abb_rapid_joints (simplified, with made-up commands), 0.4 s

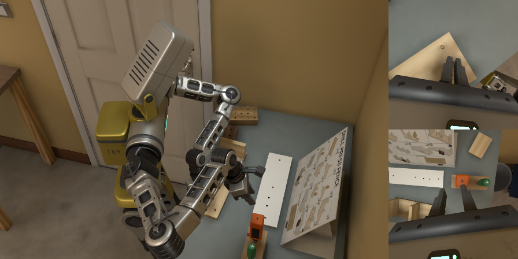R joints 126 68 -106 131 -91 83 62, 397 -250 318, 42 0 -91, 0 -100 0, 31. L joints 75 3 -114 118 -136 64 61, 240 -98 46, 15 -35 -93, -92 -40 0, 6. Torso joints 470. Base. Camera 302 -1019 1445, -6 69 -73, 100 4 -5
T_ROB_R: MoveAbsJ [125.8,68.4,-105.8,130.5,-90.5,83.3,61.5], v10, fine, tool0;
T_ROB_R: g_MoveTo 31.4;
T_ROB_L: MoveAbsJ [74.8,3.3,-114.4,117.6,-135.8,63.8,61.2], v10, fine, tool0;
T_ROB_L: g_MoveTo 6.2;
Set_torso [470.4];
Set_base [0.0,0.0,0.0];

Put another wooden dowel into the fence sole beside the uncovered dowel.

T_ROB_R: MoveAbsJ [125.7,68.4,-105.8,130.4,-90.5,83.3,61.4], v10, fine, tool0;
T_ROB_L: MoveAbsJ [74.2,3.0,-114.9,116.7,-136.4,63.5,61.1], v20, fine, tool0;
T_ROB_L: g_MoveTo 0.2;
